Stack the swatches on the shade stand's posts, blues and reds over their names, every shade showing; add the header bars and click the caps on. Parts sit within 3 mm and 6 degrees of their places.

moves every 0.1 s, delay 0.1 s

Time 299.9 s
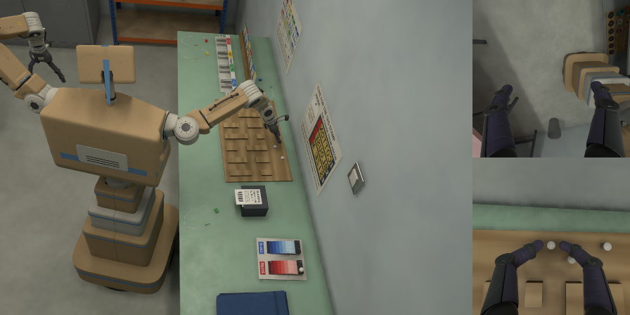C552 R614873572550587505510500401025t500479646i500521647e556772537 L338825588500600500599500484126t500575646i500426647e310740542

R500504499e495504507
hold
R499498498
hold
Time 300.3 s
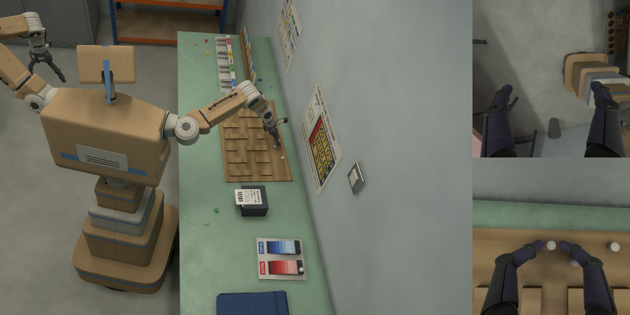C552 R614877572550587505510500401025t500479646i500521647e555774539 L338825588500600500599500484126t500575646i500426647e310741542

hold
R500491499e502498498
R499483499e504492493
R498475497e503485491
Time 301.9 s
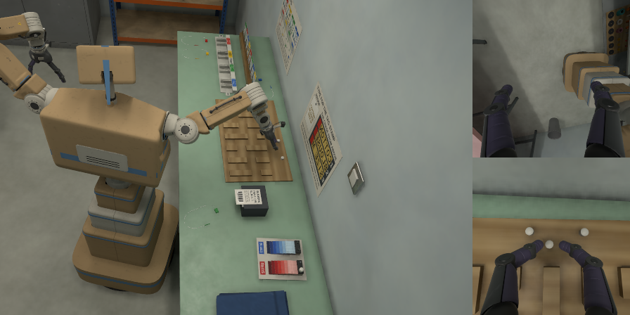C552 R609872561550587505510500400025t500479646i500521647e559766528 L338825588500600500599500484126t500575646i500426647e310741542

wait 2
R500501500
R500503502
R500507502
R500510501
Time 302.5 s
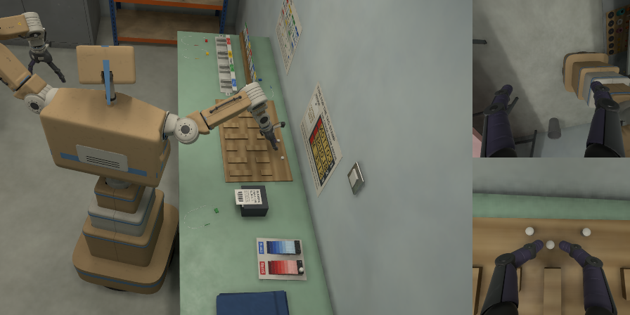C552 R609873562550587505510500400025t500479646i500521647e559767529 L338825588500600500599500484126t500575646i500426647e310741542

R500509500
R500506499
R499503499
hold
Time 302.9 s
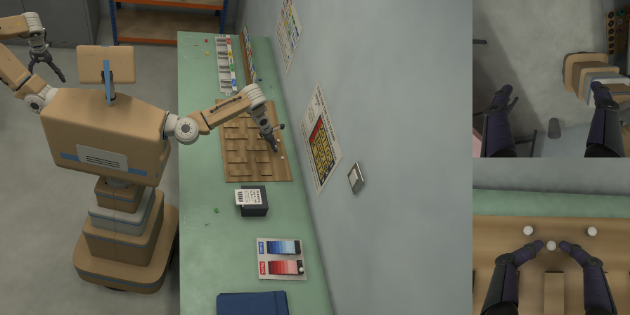C552 R609877562550586505509500400025t500479646i500520647e559770531 L338825588500600500599500484126t500575646i500426647e310741542

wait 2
Rt500504500i500495500
hold
Rt500504500
Rt500504501i500494500
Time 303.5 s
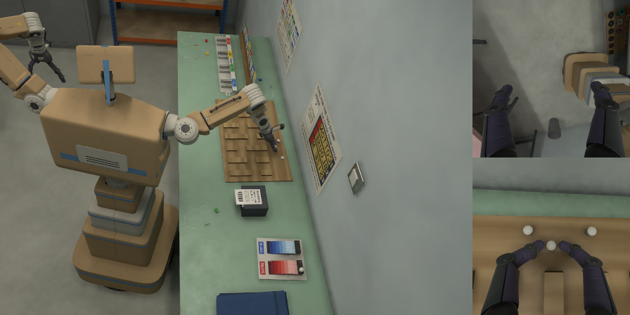C552 R609877562550586504509500400021t500481646i500519647e559770531 L338825588500600500599500484126t500575646i500426647e310741542

Rt500504501
Rt500505500i500494500
Rt500503500i500497500
Rt500506497i500491496
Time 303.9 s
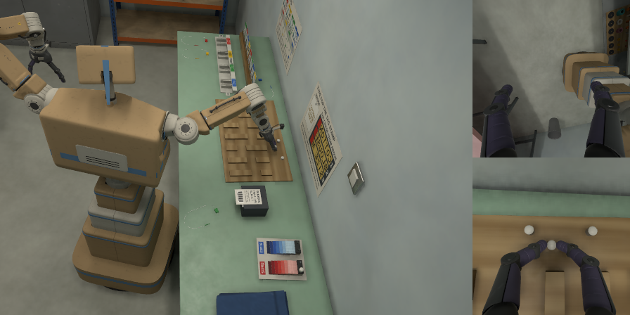C552 R609877562550586505510500400014t500485647i500516647e559770531 L338825588500600500599500484126t500575646i500426647e310741542

Rt500511495i500483492
Rt500515492i500477488
R500496498t500515493i500478490
R500487498
R500477495500502500500t500512495i500482492
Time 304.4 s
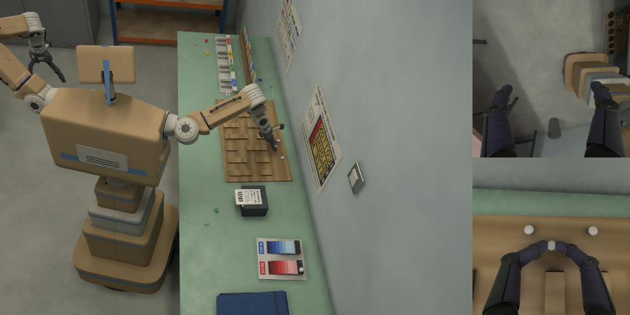C552 R609877562550587505510500400010t500487645i500514646e559770531 L338825589500600500599500484126t500575646i500426647e310741542

R501469488500504500500t500507498i500488496
R503470475500507500500i500489497
R505477460500509500500t500509497i500487495
R507486450499509500500t500511496i500485494
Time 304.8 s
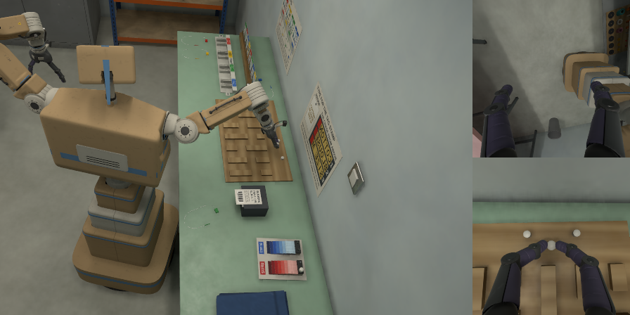C552 R610866557550587502504500400011t500486646i500514646e560762524 L338825588500600500599500484126t500575646i500426647e310741542

R508495447499509500500t500512495i500482492
R508498445499510500500t500513494i500480491
R507499444500510500500t500511495i500482492
R507499445500510500500t500510495i500485493
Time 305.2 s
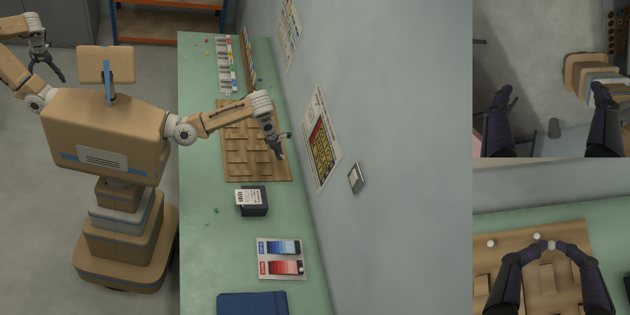C552 R612863534549587495490500400010t500487646i500514647e563757508 L338825588500600500599500484126t500575646i500426647e310741542

R507498446499510499500t500506498i500490496
R507498446499510499500
R507498446499509500500e497492485
R508498446500509500500t500507497e497493487
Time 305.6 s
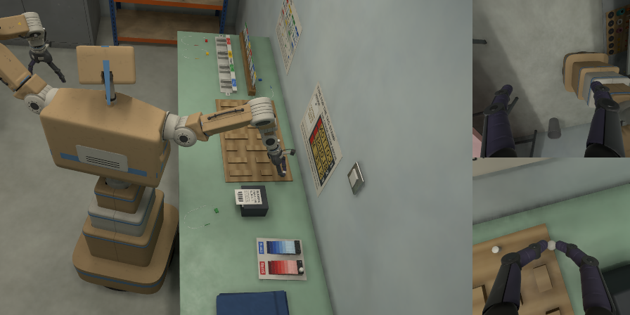C552 R614863510549587488475500403011t500486646i500514646e563754497 L338825588500600500599500484126t500575646i500426647e310741543

R508498445500510500500
R507498446499510500500
R507498446499509500500
R507498446500509500500
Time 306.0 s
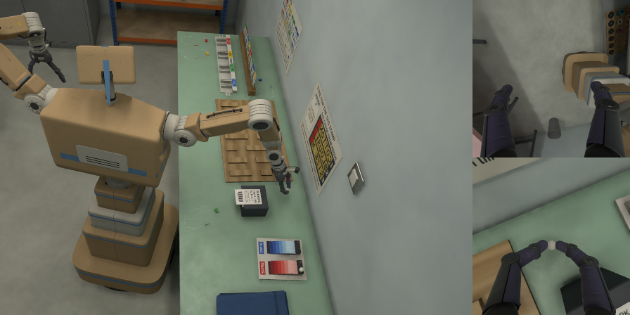C552 R616863487546587481462500408011t500486646i500514646e562752490 L338825588500600500599500484126t500575646i500426647e310740543

R507498445500510500500
R508498445500510499500
R508499445500510499500
R507499446500509500500
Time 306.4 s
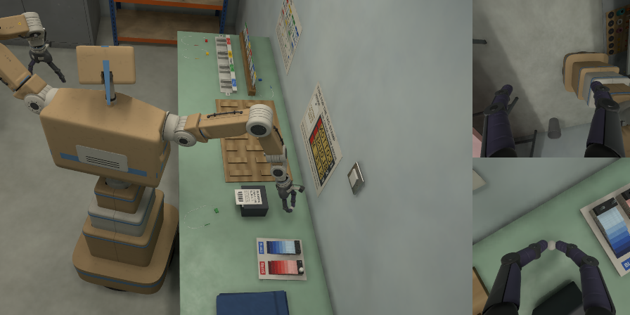C552 R619863463543587475449500414011t500486646i500514646e561753484 L338825588500600500599500484126t500575646i500426647e310740543

R507498445499509500500
R507498446500509500500
R507498446500510500500i500489496
R507498447500510499500
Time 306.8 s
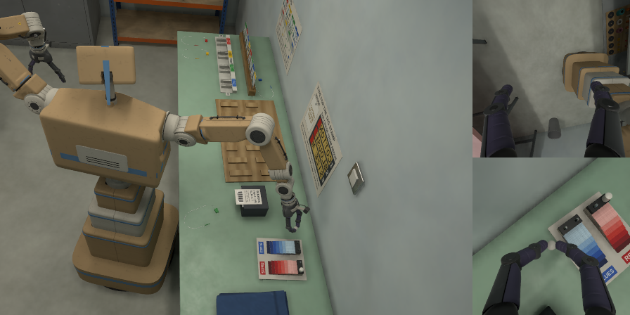C552 R621863439539587469438500422011t500486646i500514646e563758479 L338825588500600500599500484126t500575646i500426647e310740543

R506499447499509499500
R506501450499508500500t500509496i500487495
R505503459500507500500t500511496i500485494e501525480
R505504471500505499500t500512495i500482492e497518477
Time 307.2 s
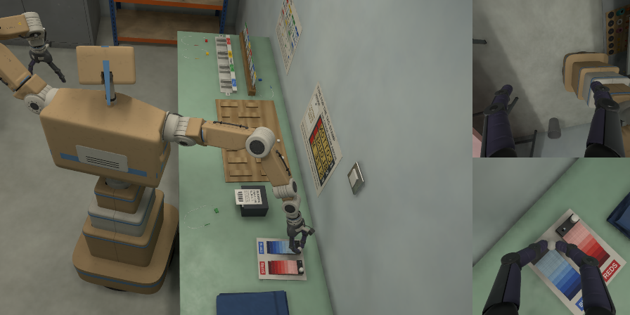C552 R623864417534587464428500431011t500486646i500514646e565769472 L338825588500600500599500484126t500575646i500426647e310740543

R503505483499504498500t500513494i500480491e494510476
R499505490499503499500t500514494i500478490e492505479
R497503496e496503490
Rt500512495i500481492
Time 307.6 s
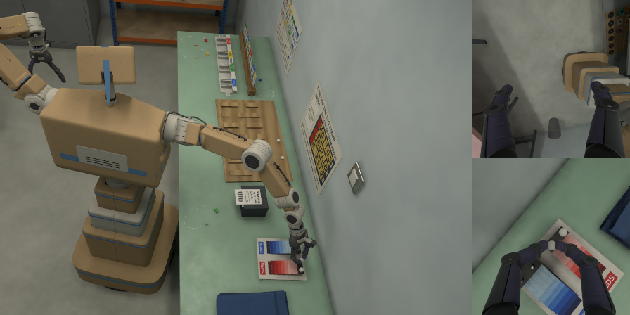C552 R624867408533587462424500435010t500487646i500514646e562774462 L338825588500600500599500484126t500575646i500426647e310740543

Rt500507497i500488495
Rt500506498i500490497
hold
hold
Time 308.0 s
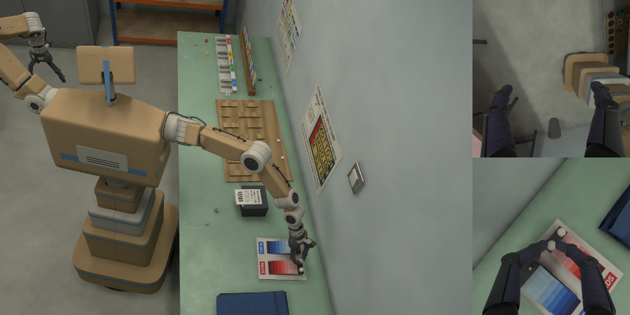C552 R624867408532587462423500436011t500486646i500514647e562774462 L338825588500600500599500484126t500575646i500426647e310740543

R498499500i500490496
hold
hold
hold
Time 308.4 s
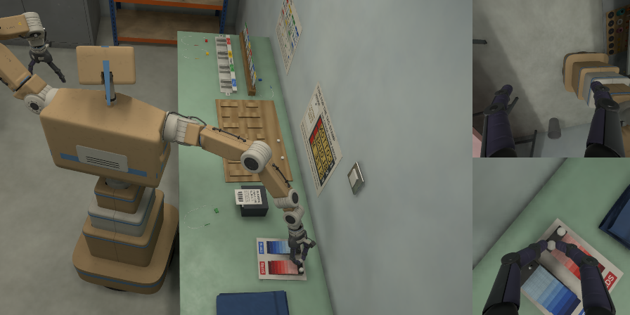C552 R624867408532587462423500436011t500486646i500514647e562774462 L338825588500600500599500484126t500575646i500426647e310740543

hold
R499498500
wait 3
R500498499
R501499500
Re499502496
R500500499
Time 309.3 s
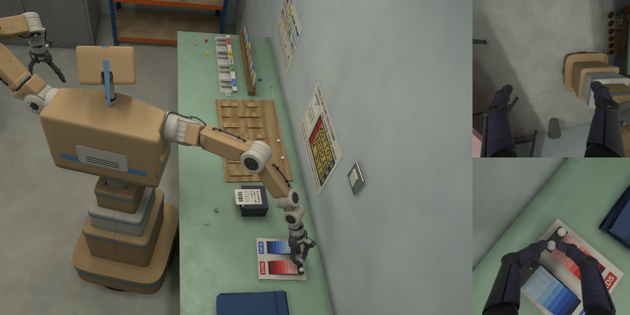C552 R624867408532587462423500436011t500486646i500514647e562774462 L338825588500600500599500484126t500575646i500426647e310740543

R499502499
R499504500
R499504500
hold
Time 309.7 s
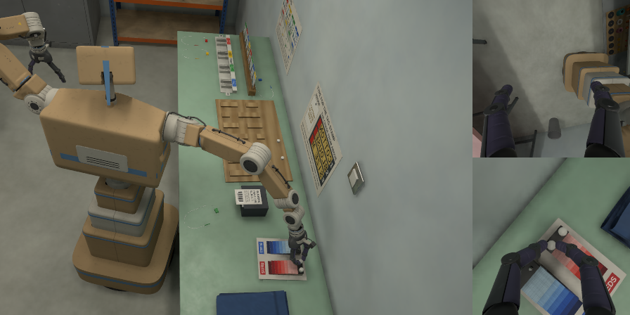C552 R624869408532587462423500436011t500486646i500514647e561776461 L338825588500600500599500484126t500575646i500426647e310740543

hold
hold
R499500500t500508496i500488495
R499501499t500512494i500483492e498502496
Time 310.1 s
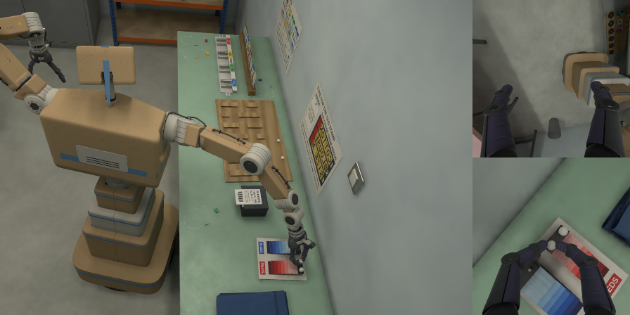C552 R624870408532586462423500436011t500486646i500514647e562776461 L338825588500600500599500484126t500575646i500426647e310741543

R499501499t500513494i500482492e497502494
R499500499
R499500500i500482492
Rt500515493i500478489
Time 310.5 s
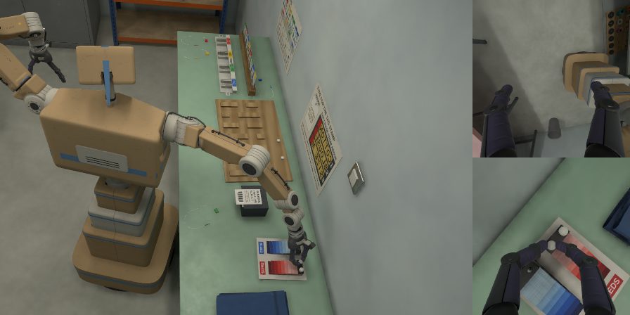C552 R624870408532586462423500436010t500487645i500514646e561777459 L338825588500600500599500484126t500575646i500426647e310740543

R499501500t500518492i500474487
R499502500t500520490i500471484
R499503500t500523488i500468481
R499504500t500525487i500465479
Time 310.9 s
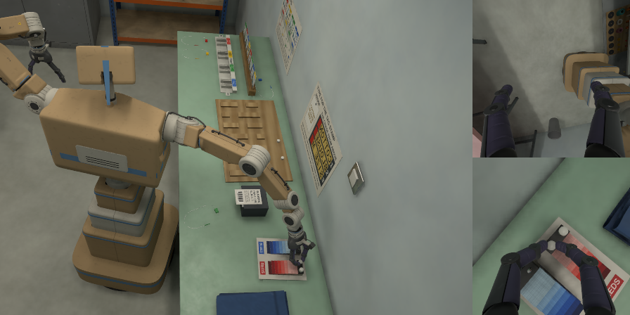C552 R624871408533586461423500436009t500487645i500513646e561778459 L338825588500600500599500484126t500575646i500426647e310740543

R499505500t500526486i500463478
R499505500
hold
hold
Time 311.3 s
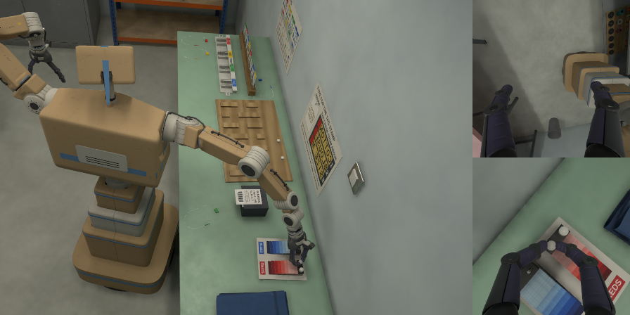C552 R624871408533586461423500436009t500487645i500513645e561779458 L338825588500600500599500484126t500575646i500426647e310740543

R499499500e497500494
R499495500
R499494500
Rt500524487i500466480
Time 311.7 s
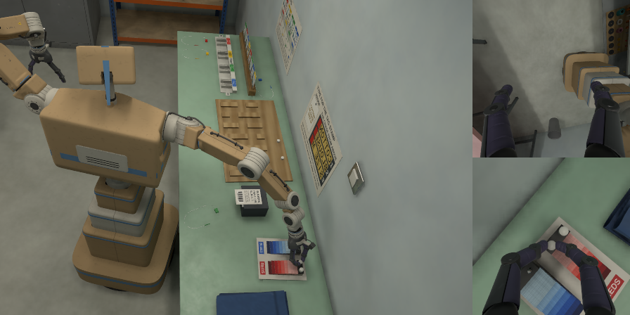C552 R624871408532587462424500436009t500487645i500513646e560778457 L338824588500600500599500484126t500575646i500426647e310740543

Rt500525487i500464479
Rt500526486i500463477
R499498500
hold
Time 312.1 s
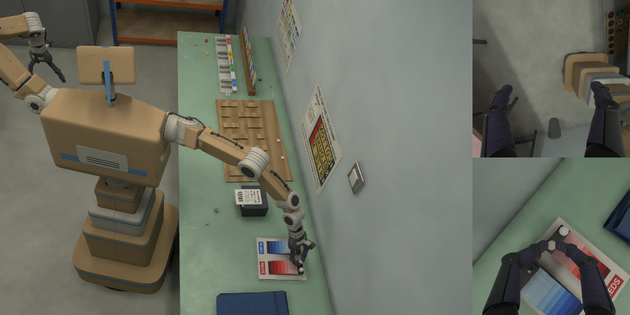C552 R624871408532587462424500436009t500488645i500513646e560777457 L338825588500600500599500484126t500575646i500426647e310740543

hold
hold
R499498500
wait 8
Rt500515493i500477489
Rt500501499i500497499
Rt500498500i500502500
Rt500496500i500504500
Rt500494500i500505500
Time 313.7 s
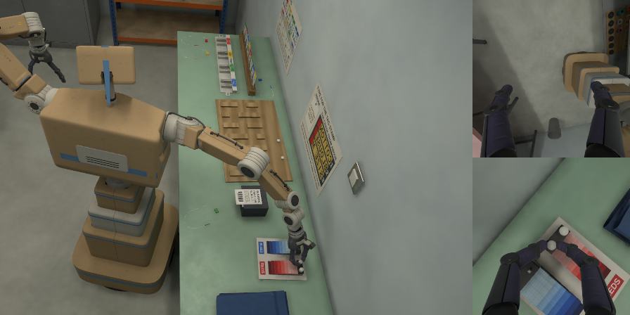C552 R624871408532586462423500436014t500485646i500516647e560778457 L338825588500600500599500484126t500575646i500426647e310740543

Rt500494500i500506500
Ri500504500
Ri500502500
R499495500
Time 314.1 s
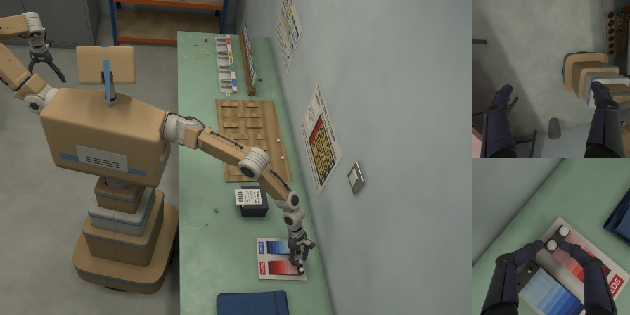C552 R624871408532586462423500436025t500479646i500521647e560778457 L338825588500600500599500484126t500575646i500426647e310740543

R498486502500498500500
R496481510500496500500
R496482524500494500500
R495488538500492500500
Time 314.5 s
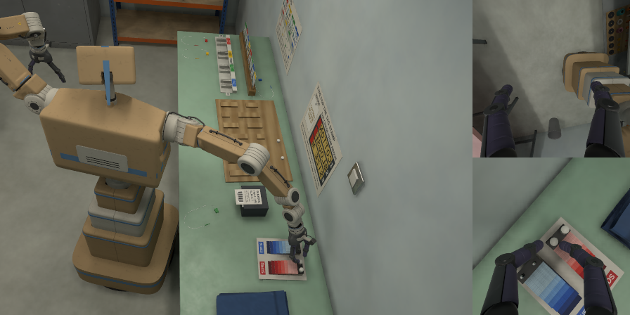C552 R624865411534586463426500433025t500479646i500521647e559772457 L338825588500600500599500484126t500575646i500426647e310740543

R494493548500491500500
R494497553501490500500
R494498554501489501500e498485509
R494499554501489501500
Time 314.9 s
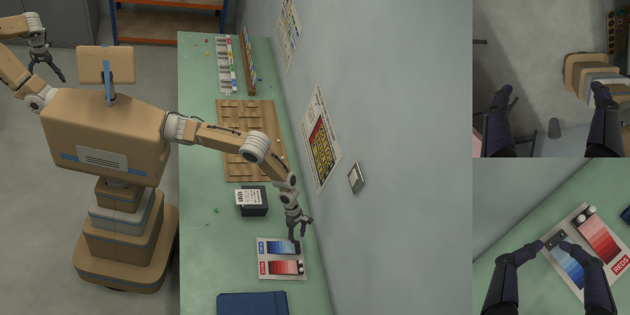C552 R623863433539586468436500423025t500479646i500521647e558762462 L338825588500600500599500484126t500575646i500426647e310740543

R494499553501489500500
R493499554500489500500
R493499554500489500500
R494499554501489500500
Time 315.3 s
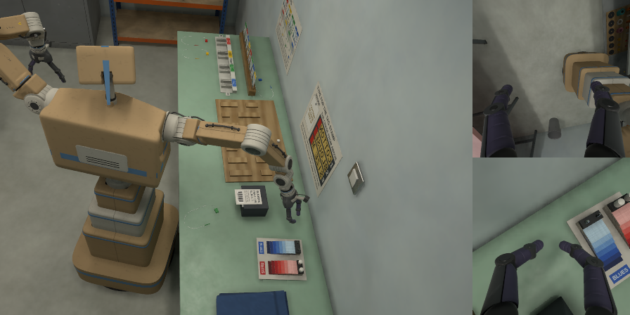C552 R622863457543586474450499413025t500479646i500521647e559758467 L338825588500600500599500484126t500575646i500426647e310740543

R494499553501489500500e505503510
R494499552500490500500e505505508
R494499554500489500500
R493499555500489500500
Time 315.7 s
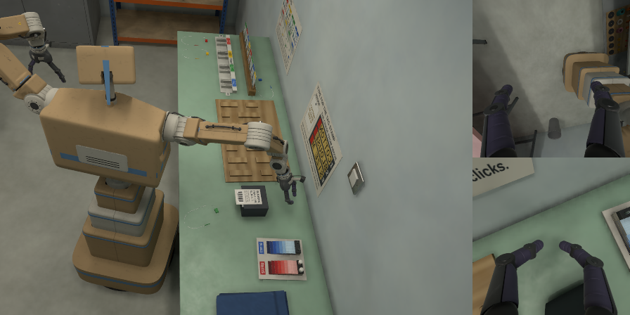C552 R621863482547587482465500406025t500479646i500521647e561758472 L338825588500600500599500484126t500575646i500426647e310740543

R494499553501490500500
R494499554501489500500
R494498553500489500500
R494498552500489500500
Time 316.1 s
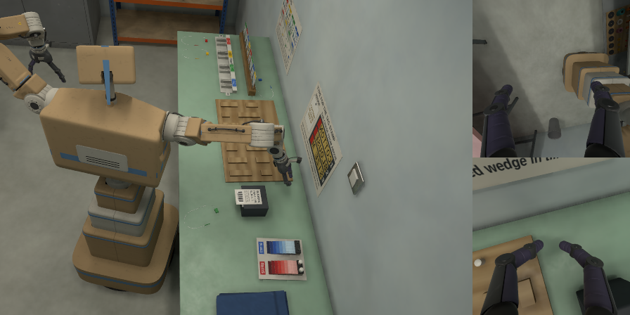C552 R620863506549587490481500402025t500479646i500521647e565763478 L338825588500600500599500484126t500575646i500426647e310740543

R494499553500489500500
R494500553501489500500
R494502554501489499500
R494507548500490499500
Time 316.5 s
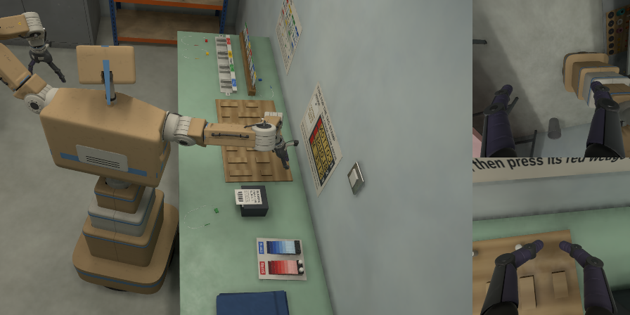C552 R619864530550587499497500400025t500479646i500521647e569774485 L338825588500600500599500484126t500575646i500426647e310740543

R495513535500492500500
R497516523501494500500
R499514511501496499500
R499509503
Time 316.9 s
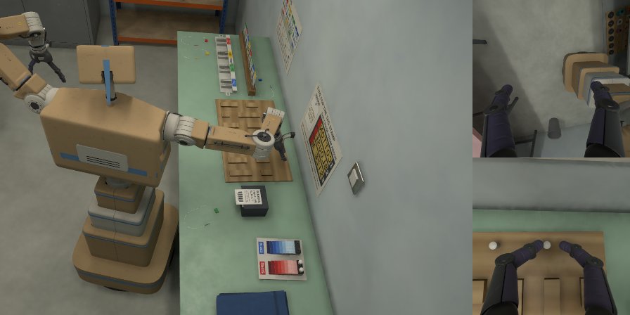C552 R618870544549587504508500400025t500479646i500521647e571793491 L338825588500600500599500483126t500575646i500426647e310740543

R498503500500499499500
R499499499
hold
hold
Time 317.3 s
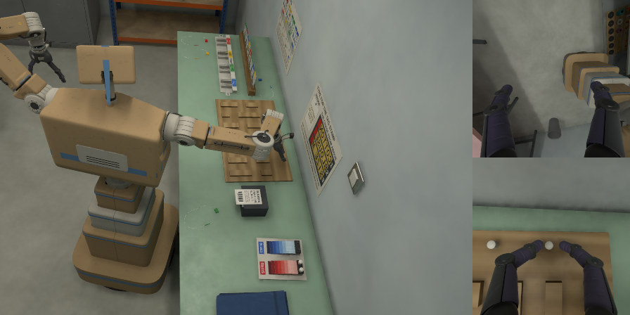C552 R618872544550587504510499400025t500479646i500521647e571795492 L338825588500600500599500484126t500575646i500426647e310740543

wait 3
R499500500
R498503502
R498507502
R499510500
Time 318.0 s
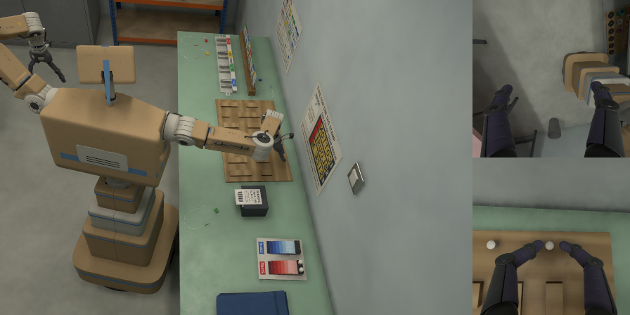C552 R618873545550587504510499400025t500479646i500521647e571796492 L338825588500600500599500484126t500575646i500426647e310740543

R499509499
R499507499
R499503499
hold
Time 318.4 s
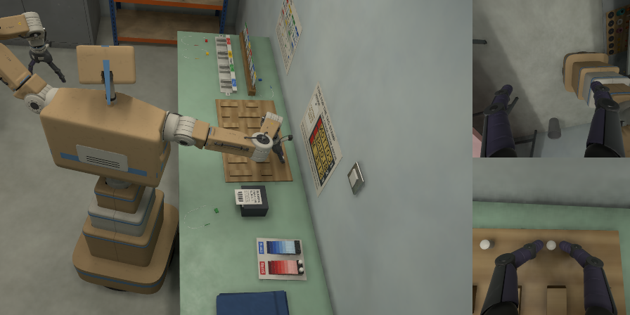C552 R618877545550587504510500400025t500479646i500521647e570799493 L338825588500600500599500484126t500575646i500426647e310740543

hold
Rt500504500i500495500
hold
hold
Rt500504500i500495500
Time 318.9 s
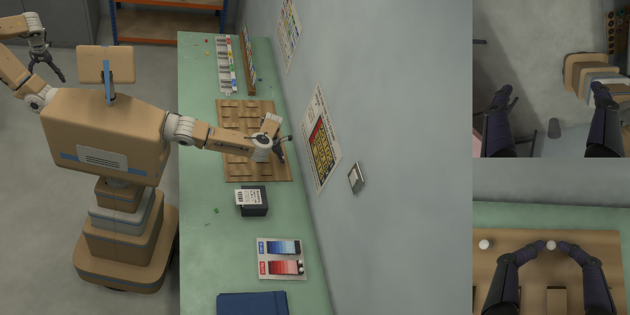C552 R618877545550587504510500400019t500482646i500518647e570799493 L338825588500600500599500484126t500575646i500426647e310740543

Rt500504500i500495500
Ri500495500
Rt500504500i500495500
Rt500504498i500492497
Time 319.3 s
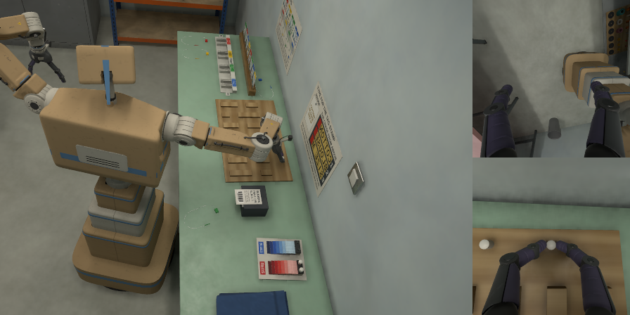C552 R617877545550587504510500400014t500484646i500515647e570799493 L338825588500600500599500484126t500575646i500426647e310740543

Rt500510496i500484493
Rt500514493i500478489
R499498499
R499491499t500514494i500479490
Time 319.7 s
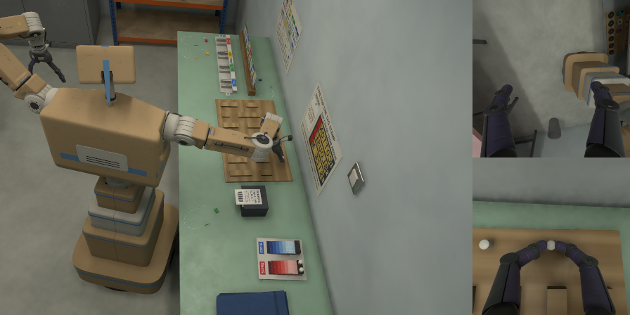C552 R617877545550587504510500400010t500486645i500513646e570799493 L338825588500600500599500484126t500575646i500426647e310740543

R500482498t500512495i500482492
R500474493501503500500t500507498i500489496
R500469485500507500500t500505499i500491497
R502473470500511500500t500506498i500490496
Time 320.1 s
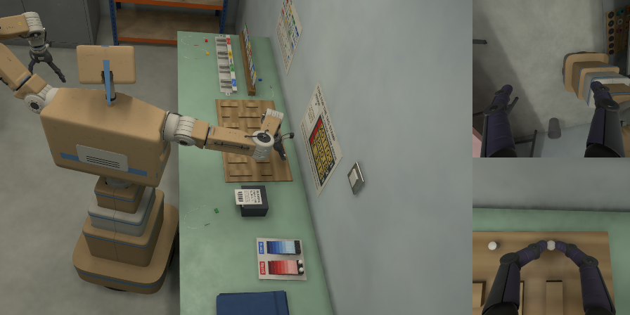C552 R618870543550587504507500400011t500486645i500513646e571795492 L338825588500600500599500484126t500575646i500426647e310740543

R504481457500513500500t500509497i500487495e499456486
R504490450500513500500t500511496i500485494
R504495449500513501500t500512495i500483492
R504497448500513501500t500513494i500480491
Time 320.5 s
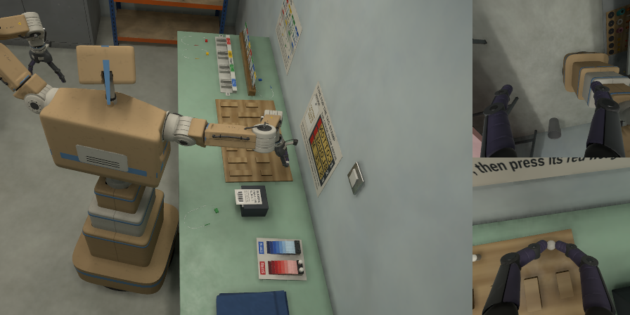C552 R619863525550586494488500401011t500486646i500513646e570777486 L338825588500600500599500484126t500575646i500426647e310740543

R505498449500512500500t500511495i500483492
R505498447500513500500t500509496i500485494
R504498448500513501500t500505498i500490496
R504498449499513501500
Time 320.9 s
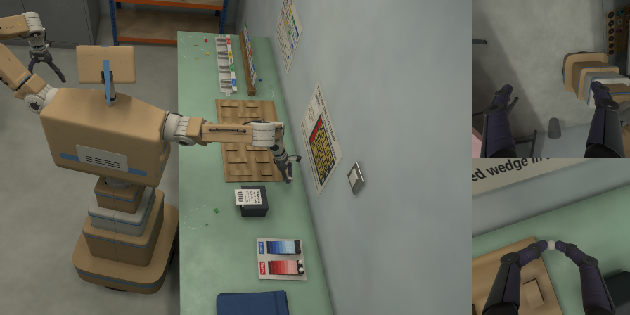C552 R620863503548586485469501405011t500486645i500513646e566765481 L338825588500600500599500484126t500575646i500426647e310740543

R505498448499513500500
R505498450500512500500t500507497
R505498449500513500500
R505498448500513500500
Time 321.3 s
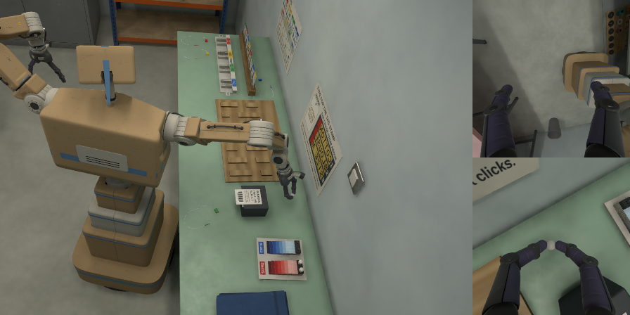C552 R621863480544587476451500413011t500486646i500513646e563760476 L338825588500600500599500484126t500575646i500426647e310740543

R505498449500513500500t500506498e497500488
R504498449500513500500
R504498449500513500500
R505498448499513500500
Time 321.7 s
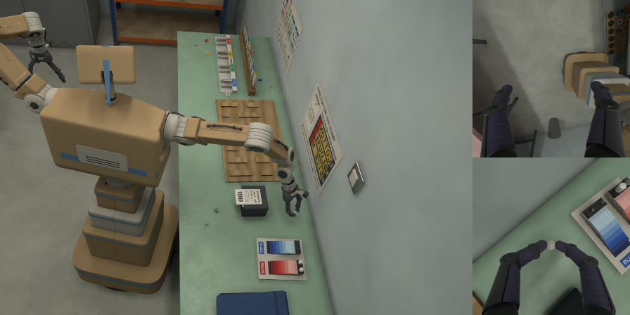C552 R622863457538587468435500424011t500485646i500513646e561759471 L338825588500600500599500484126t500575646i500426647e310740543

R505498449499512500500t500507497
R505499449500512499500
R504500450500513499500t500509497i500487495
R503502457500511500500t500510496i500485494
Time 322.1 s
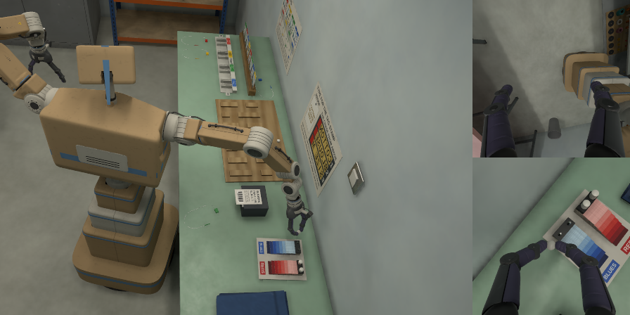C552 R623864435531587461422500438011t500486645i500513646e561763468 L338825588500600500599500484126t500575646i500426647e310740543

R502504468500508500500t500512495i500483492
R501506479499506500500t500513494i500481491
R501506489499504499500t500514494i500479490
R500503495t500512495i500482492
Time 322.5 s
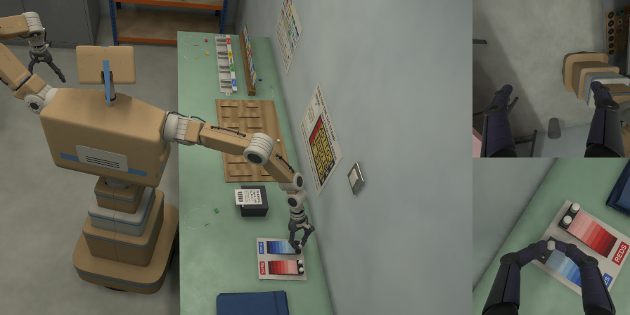C552 R624866423526587458415500447010t500486645i500513646e563770467 L338825588500600500599500484126t500575646i500426647e310740543

R499500498t500507498i500489496
Rt500506498i500491497
Rt500506498
hold
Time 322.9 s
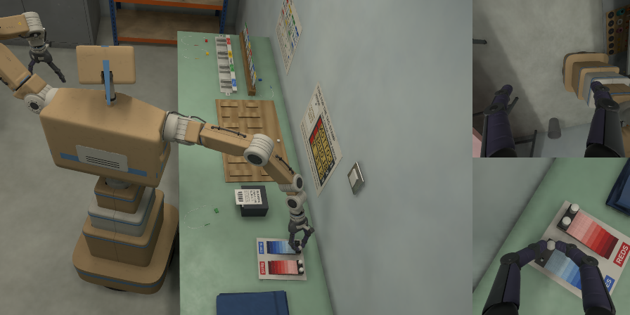C552 R624867422526586457415500448011t500486646i500513646e564771467 L338825588500600500599500484126t500575646i500426647e310740543

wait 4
R498498498
R498499498
R499500499
R499501500
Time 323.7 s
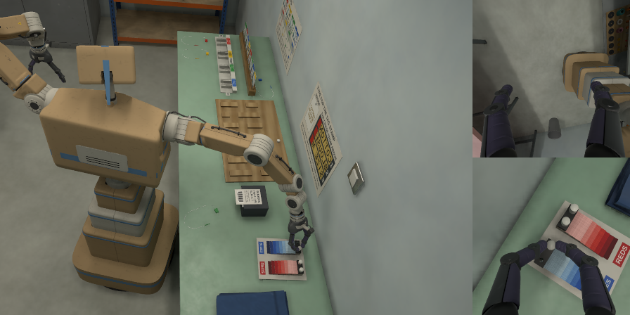C552 R624867422526586457415500448011t500486646i500513646e564771467 L338825588500600500599500484126t500575646i500426647e310740543

R499503500
R499504499
R499503499
hold
